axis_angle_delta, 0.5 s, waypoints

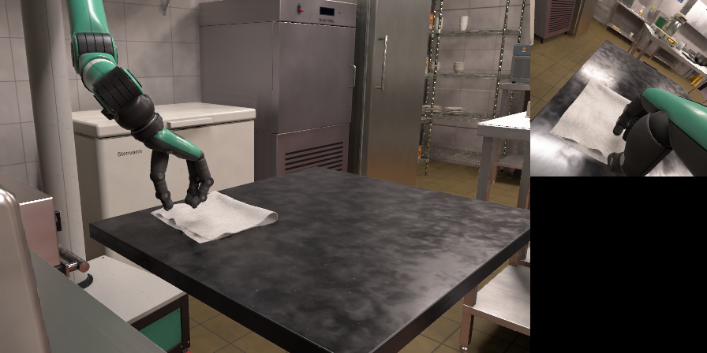R 675 -195 821, 0 0 -100, 31 95 0, 32, tips 21 32 153, 30 84 154, 6 84 154. Camera 1386 -866 1116, -57 78 -25, 81 59 0

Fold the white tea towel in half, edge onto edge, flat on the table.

position: 1.4 -0.5 -0.1; rotation: -0.02 -0.01 -1.00 25.6; gripper: 1.9; thumb: 0.0 0.6 0.0; index: 0.0 -0.7 0.0; middle: 0.0 -0.7 0.0
